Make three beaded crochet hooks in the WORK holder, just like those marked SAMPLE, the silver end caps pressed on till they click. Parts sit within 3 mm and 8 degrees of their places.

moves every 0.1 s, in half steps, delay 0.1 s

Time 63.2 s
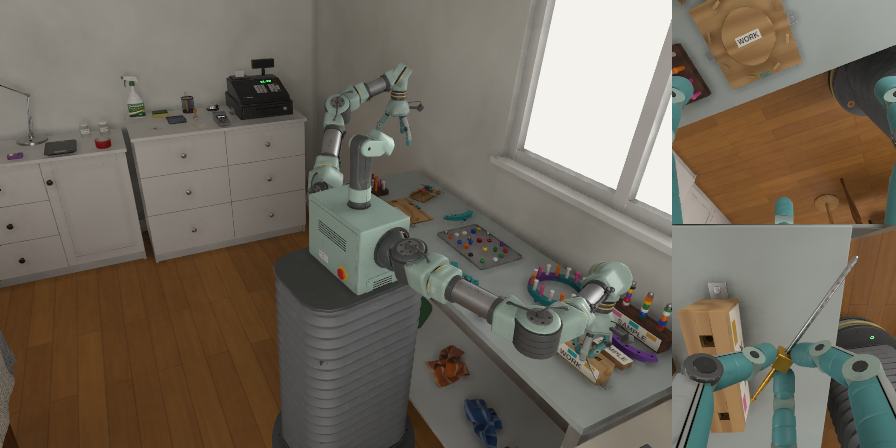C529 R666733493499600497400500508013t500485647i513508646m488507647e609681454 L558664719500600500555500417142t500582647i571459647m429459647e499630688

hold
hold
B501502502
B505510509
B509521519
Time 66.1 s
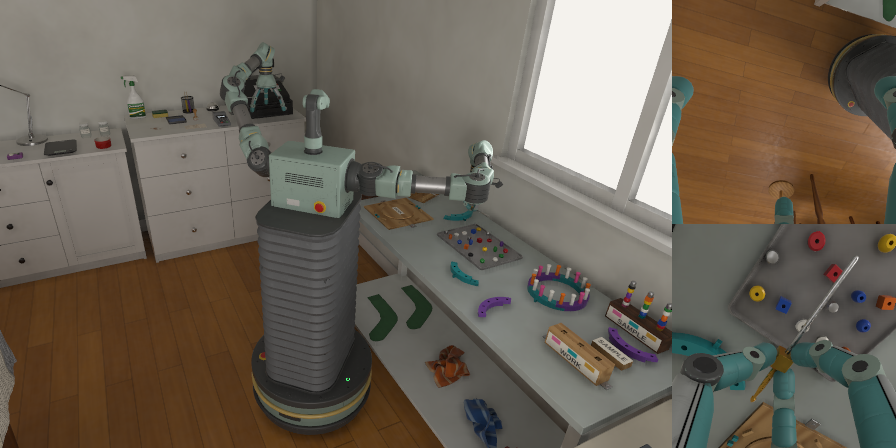C529 R637733717502600497419500441013t500485647i513508646m488507647e618682657 L409664821500600500596500472142t500582647i571459647m429459647e381630761

B547541555
B543538551
B538533545
B532528537
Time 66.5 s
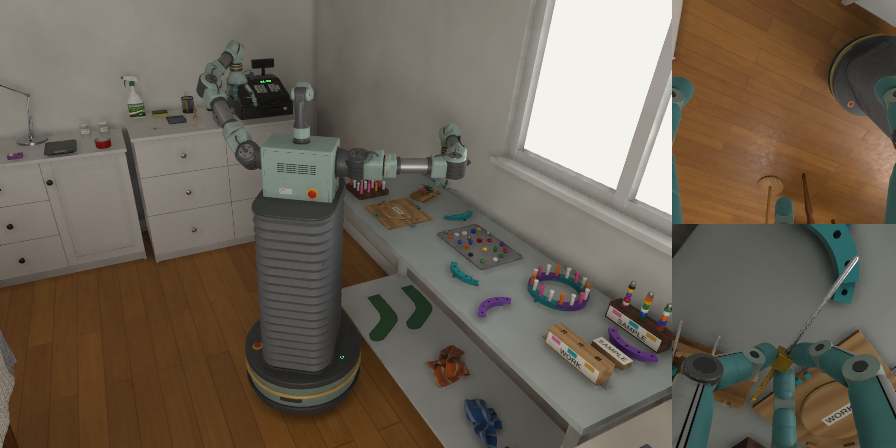C529 R619733761502600497428500430013t500485647i513508646m488507647e610682692 L378664831500600499599500486142t500582647i571459647m429459647e362630766

B524521528
B515513518
B507505508
hold
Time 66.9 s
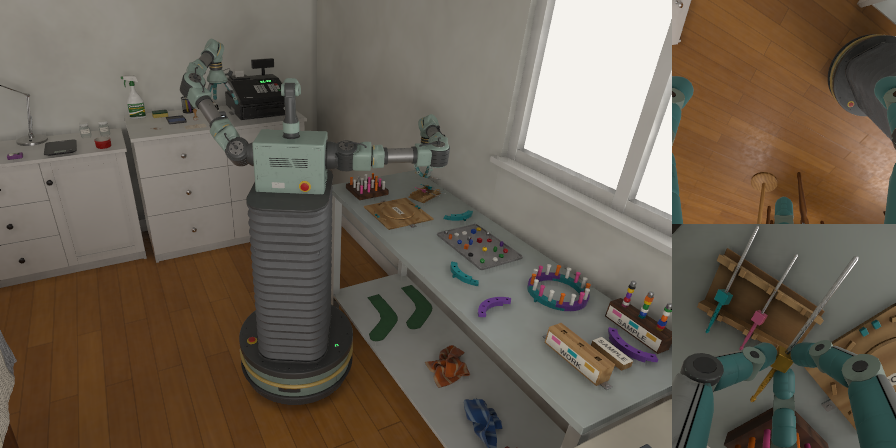C529 R603732787503600498435500424013t500485647i513508646m488507647e601682718 L357664835501600500600499495142t500582647i571459647m429459647e347630769

hold
hold
hold
hold
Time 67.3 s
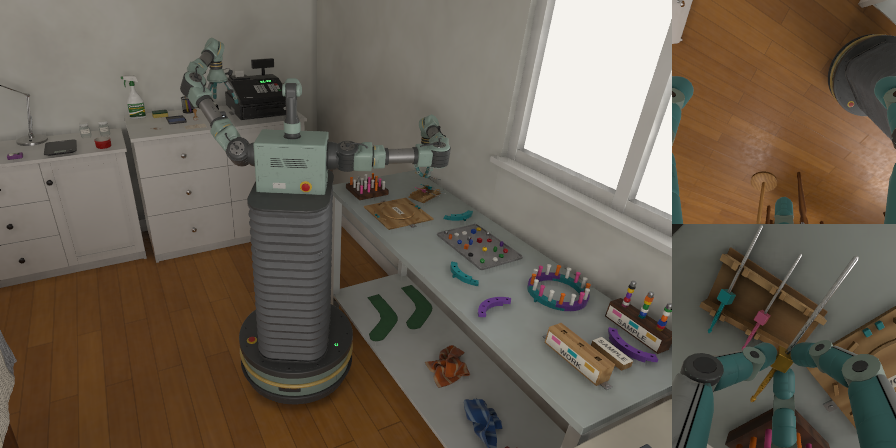C529 R605733786502600498435500424013t500485647i513508646m488507647e601682718 L359663834500600500600500495142t500582647i571459647m429459647e348630769

hold
hold
hold
R498510492
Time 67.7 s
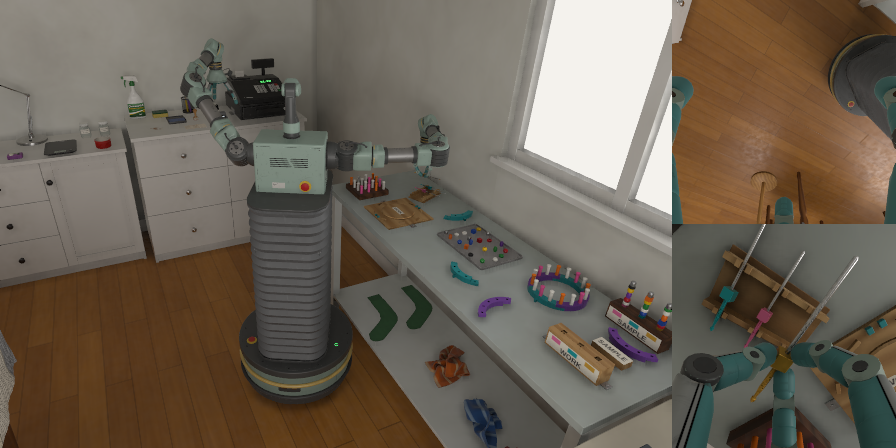C529 R604733787502600498435500424013t500485647i513508646m488507647e601682718 L358664835500600500600500495142t500582647i571459647m429459647e348630770

R494524488502500502500
R488544482502502502500
R484554476504502504500
R484558476504502504500
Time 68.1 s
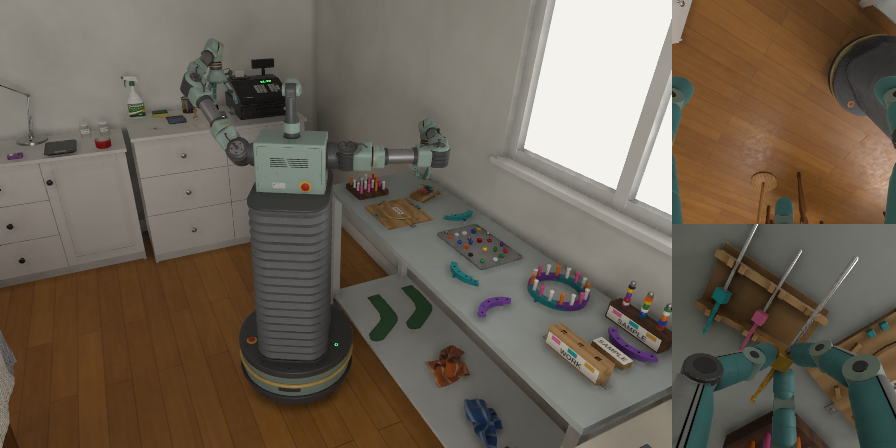C529 R603738785501600499435500424013t500485647i513508646m488507647e601683715 L358664835500600500600500495142t500582647i571459647m429459647e348630770

R486552476504502504500
R490540482
R492526486
R496514492
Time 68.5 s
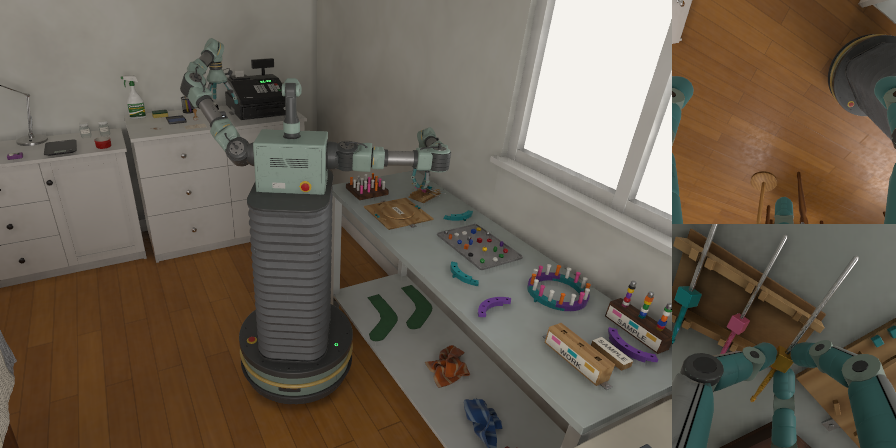C529 R601747782499600501434500425013t500485647i513508646m488507647e601685711 L358664835500600500600500495142t500582647i571459647m429459647e348630770

hold
hold
hold
R498504500502502502500
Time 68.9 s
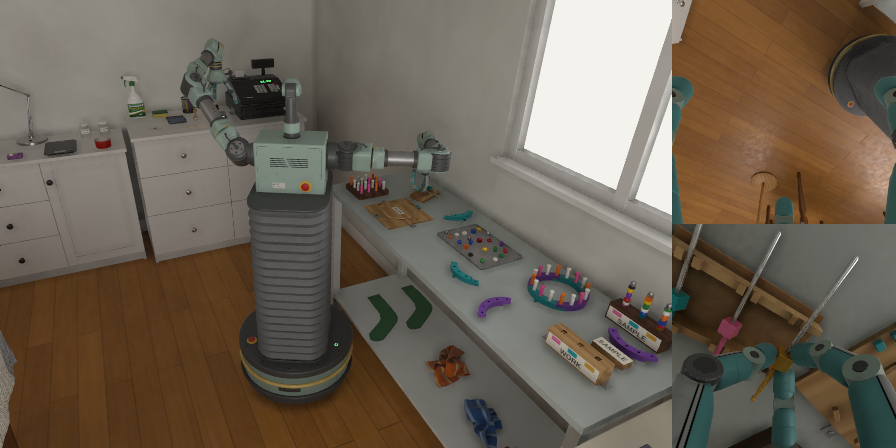C529 R601749781499600501434500425013t500485647i513508646m488507647e601685710 L358664835500600500600500495142t500582647i571459647m429459647e348630770

R496512500
R498520500
R498522500
R498520500
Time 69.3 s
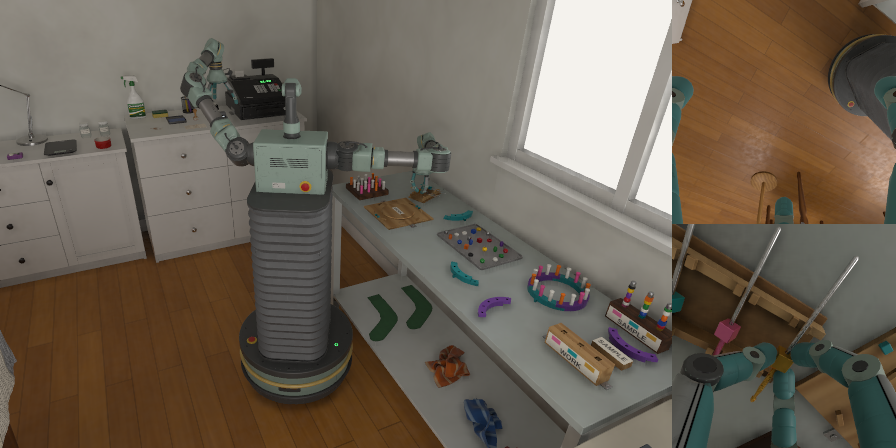C529 R601751782498600501433500426013t500485647i513508646m488507647e601685710 L358664835500600500600500495142t500582647i571459647m429459647e348630770

R498516498
hold
hold
hold
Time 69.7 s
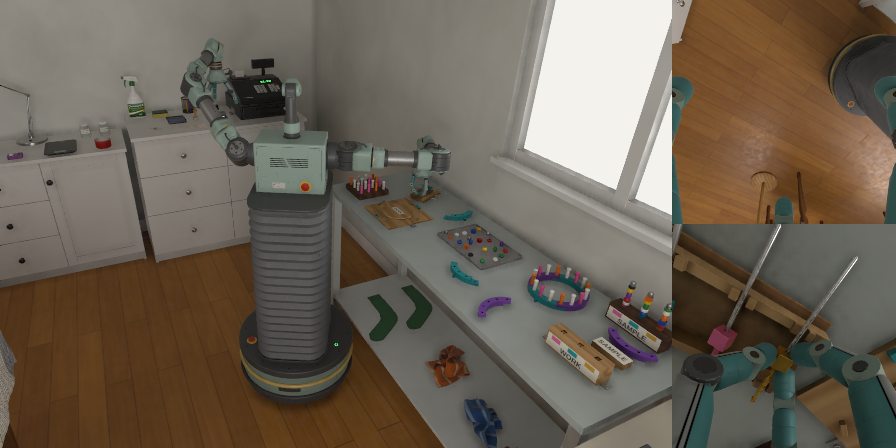C529 R601754782498600501433500426013t500485647i513508646m488507647e601685711 L358664835500600500600500495142t500582647i571459647m429459647e348630770

Rt500502499i496498498m505497497
Rt500501499i499499499m502499499
Rt500499500i501500500m499500500
Rt500498500i502501500m498501500
Rt500497500i503502500m497502500
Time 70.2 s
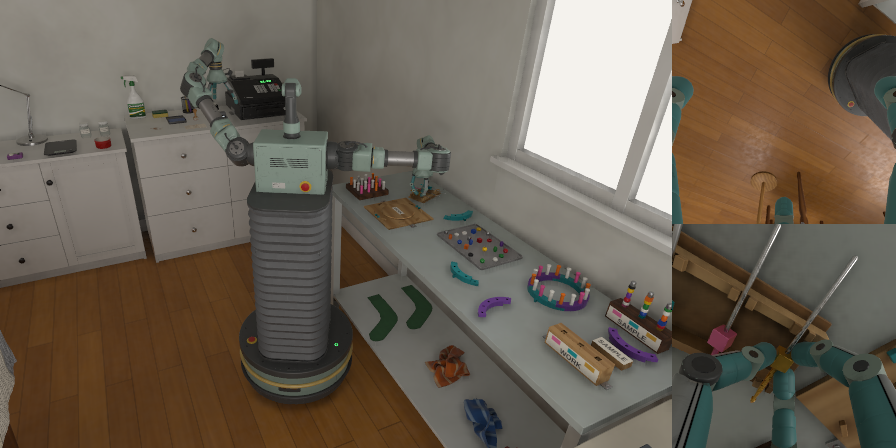C529 R601754782498600501433500426015t500484647i514508646m488507647e601685711 L358664835500600500600500495142t500582647i571459647m429459647e348630770

hold
Ri501501500m497502500
hold
R498494498
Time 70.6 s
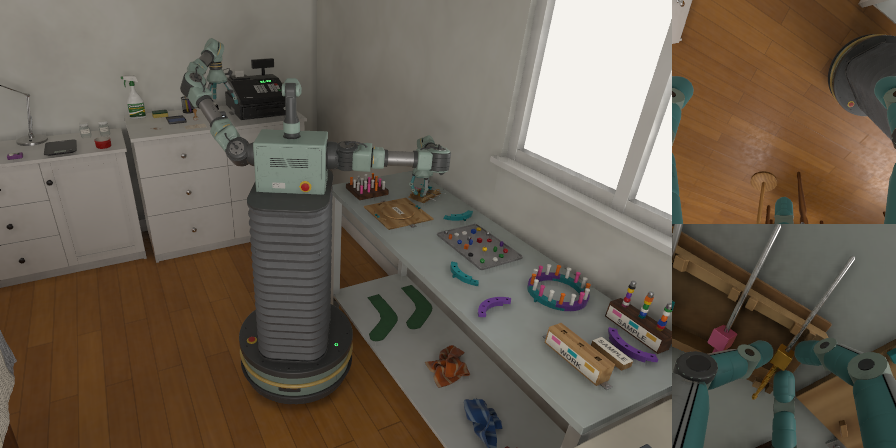C529 R601754782498600501433500426022t500481647i516509646m484509647e601685711 L358664835500600500600500495142t500582647i571459647m429459647e348630770

R498480498
R498462498
R500438494500498500500
R502424490500494500500
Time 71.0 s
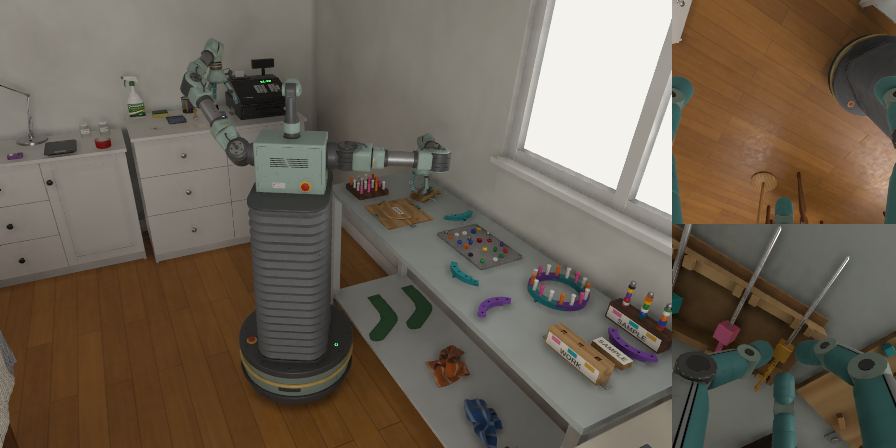C529 R601749781498600501433500425022t500481647i516509646m484510647e601685710 L358664835500600500600500495142t500582647i571459647m429459647e348630770

R504434490500482500500
R504456490500468498500
R504476490500460498500
R504484488500456498500
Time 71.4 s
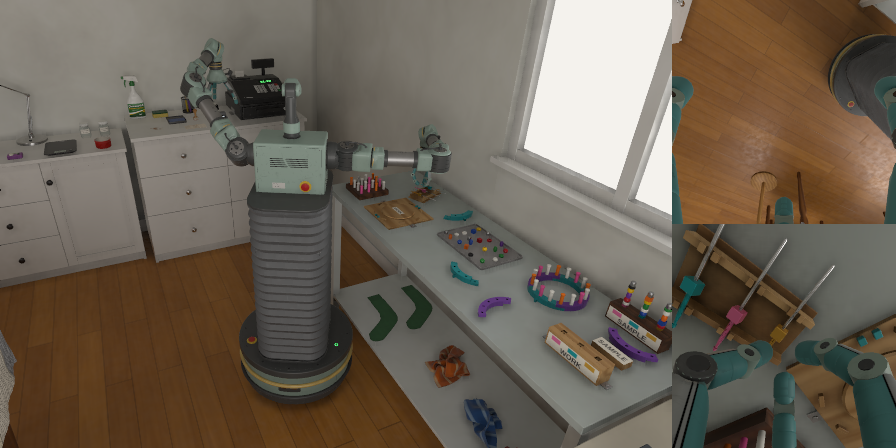C529 R602740780499600501446501416022t500481647i516509646m484510647e601684708 L358664835500600500600500495142t500582647i571459647m429459647e348630770

R506486486498456500500
R506488486498456500500
R506490486500456500500
R506490486500456498500
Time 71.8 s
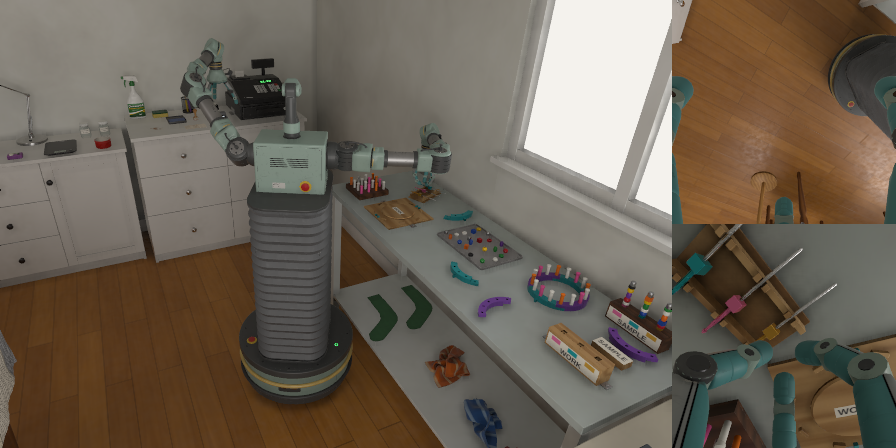C529 R603739778499600500467500406022t500481647i516509646m484510647e601684707 L358664835500600500600500495142t500582647i571459647m429459647e348630770

R506490484500456498500
R506490484500456498500
R506492486500456500500e498506494
R504496486500456500500e498506496
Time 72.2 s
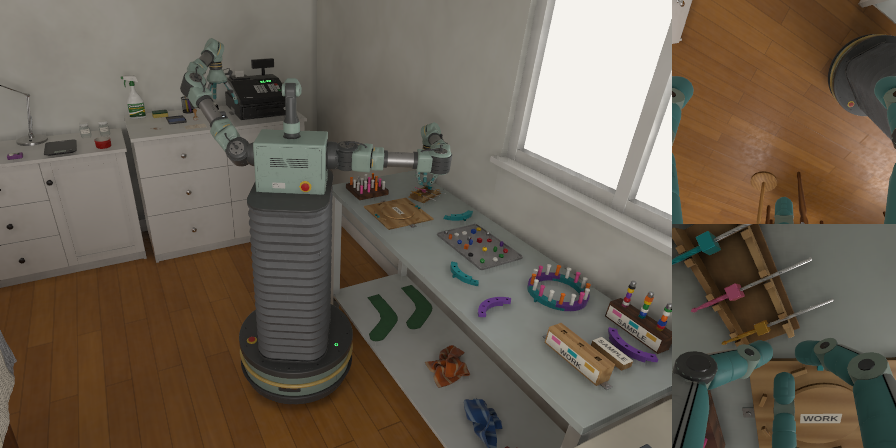C529 R604738775499600500497500400022t500481647i516509646m484510647e601684705 L358664835500600500600500495142t500582647i571459647m429459647e348630770

R504502488500458500500e498506496
R504506488500458498500e498502496 L498498498
R504522490500464498500e498504494
R504536488500474500500
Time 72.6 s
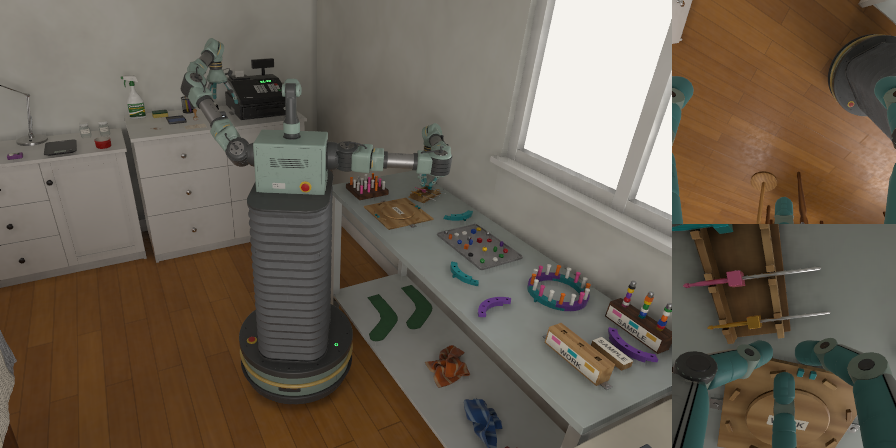C529 R605739774500600500520500402022t500481647i516509646m484510647e601685704 L358664835500600500600500495142t500582647i571459647m429459647e348630770

R502544490500486500500
R502540492500494500500
R500526496
hold
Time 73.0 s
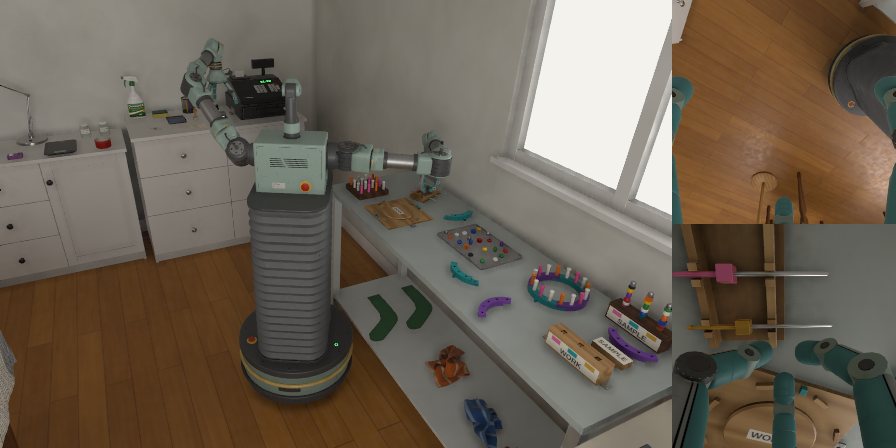C529 R606746773500600500529500404022t500481647i516509646m484510647e601686702 L358664835500600500600500495142t500582647i571459647m429459647e348630770

hold
hold
R512502494
R526510490500498500500
R540518484
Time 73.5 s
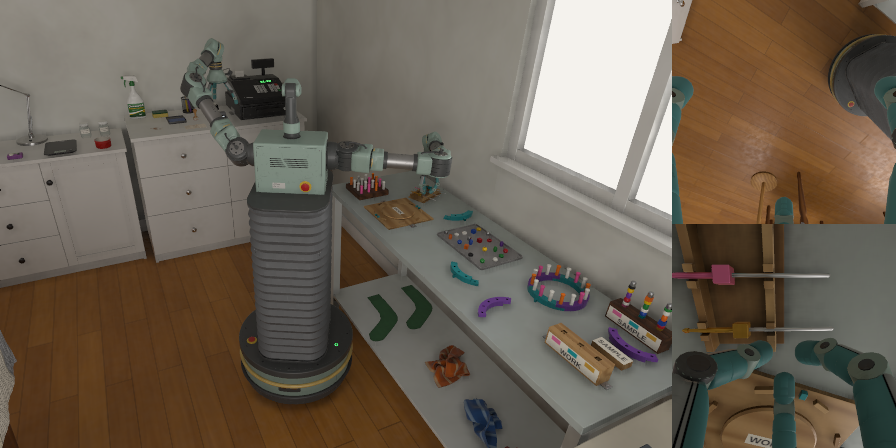C529 R606747773500600500529500404022t500481647i516509646m484510647e601686702 L358664835500600500600500495142t500582647i571459647m429459647e348630770

R546524484
R536532486
R522536492
R506534496
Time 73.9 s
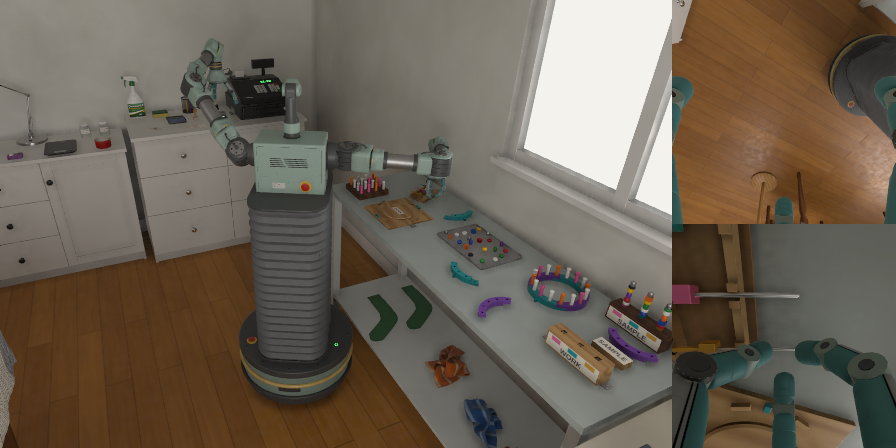C529 R614753770499600500530500405022t500481647i516509646m484510647e601686701 L358664835500600500600500495142t500582647i571459647m429459647e348630770

R500528498
hold
R498504498
hold
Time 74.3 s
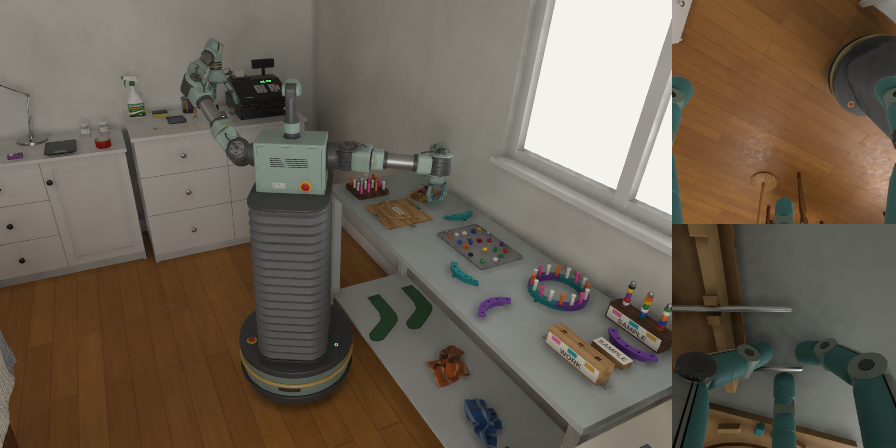C529 R615758770500600500530500405022t500481647i516509646m484510647e601687702 L358664835500600500600500495142t500582647i571459647m429459647e348630770

hold
Ri497498500m502498500
hold
Rm502498500
Ri497499500m503499500
Ri497499500m503499500
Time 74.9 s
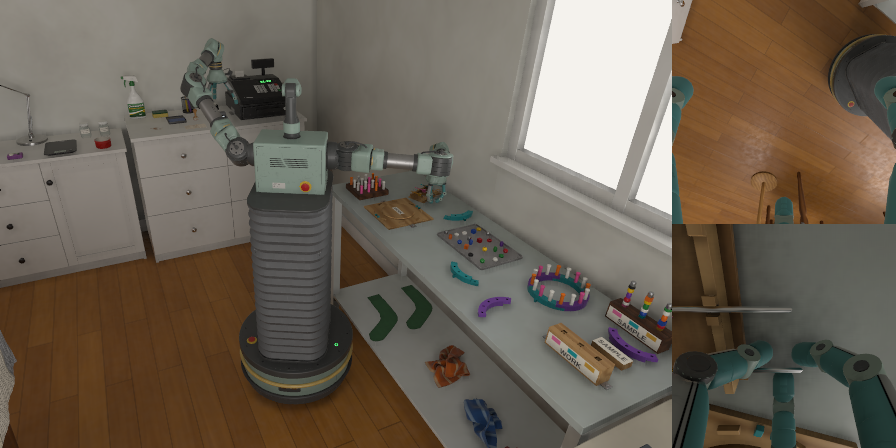C529 R615758770500600500530500405018t500481647i513508646m485508647e601687702 L358664835500600500600500495142t500582647i571459647m429459647e348630770

Ri497498500m503499500
Rm503498500
Ri498498500
Ri497498500m503498500
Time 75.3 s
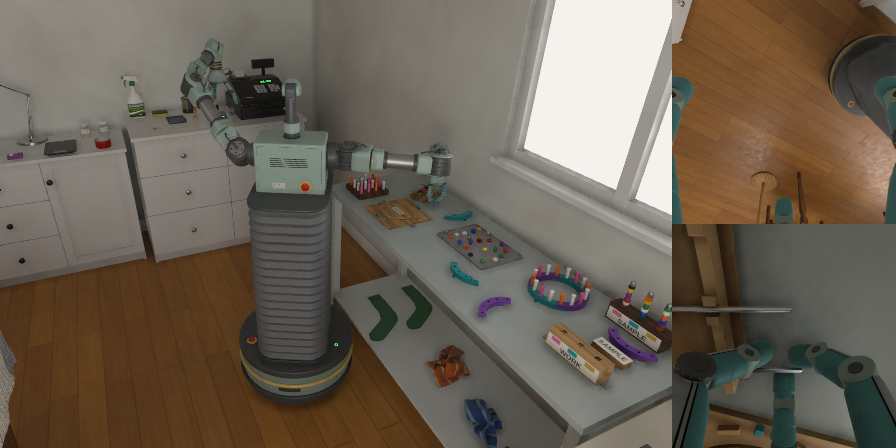C529 R615758770500600500530500405013t500481647i510506646m489506647e601687702 L358664835500600500600500495142t500582647i571459647m429459647e348630770

hold
Ri497499500m503498500
hold
hold
R496482500
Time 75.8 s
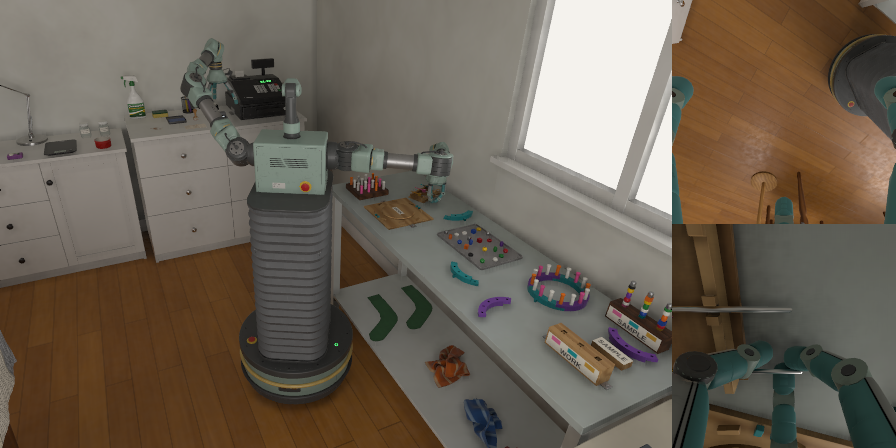C529 R615758770500600500530500405009t500481646i507504647m492504647e601687702 L358664835500600500600500495142t500582647i571459647m429459647e348630770

R492468504
R484454510m501500499
R476450518
R470450524
